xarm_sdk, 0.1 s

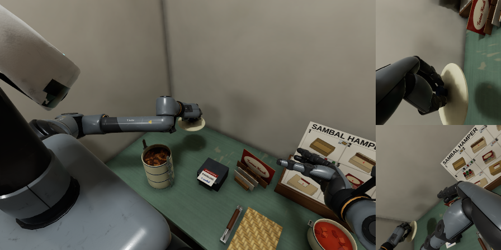R 472 -219 1248, 19 96 -19, 88 -25 -41, 96, tips 17 -13 122, 29 106 123, 6 107 125, -18 107 121. L 616 226 1075, 42 39 -82, -77 63 -10, 19, tips 16 -29 123, 25 -65 125, 6 -65 125, -14 -60 121. Base. Camera 73 -209 1627, 58 49 -65, 63 -78 -3
right.set_servo_cartesian([472.3, -219.4, 1247.6, -115.0, -63.3, 11.3])
right.set_gripper_position(850)
right.move_thumb(16.8, -12.7, 121.9)
right.move_index(29.1, 106.0, 123.5)
right.move_middle(5.6, 107.0, 124.6)
right.move_ring(-18.0, 106.8, 121.1)
left.set_servo_cartesian([615.9, 225.9, 1075.0, -173.2, 34.5, -125.1])
left.set_gripper_position(169)
left.move_thumb(15.7, -29.3, 122.7)
left.move_index(25.1, -64.7, 124.8)
left.move_middle(5.6, -65.0, 124.6)
left.move_ring(-13.7, -59.7, 120.7)
base.move(0.0, 0.0, 0.0)

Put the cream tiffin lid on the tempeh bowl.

right.set_servo_cartesian([472.2, -219.4, 1247.6, -115.0, -63.3, 11.4])
left.set_servo_cartesian([569.4, 238.6, 1079.2, -173.8, 34.3, -121.4])
left.set_gripper_position(37)
left.move_thumb(21.8, -59.3, 110.7)
left.move_index(23.1, -44.3, 117.2)
left.move_middle(5.6, -54.7, 120.5)
left.move_ring(-14.0, -60.4, 120.7)
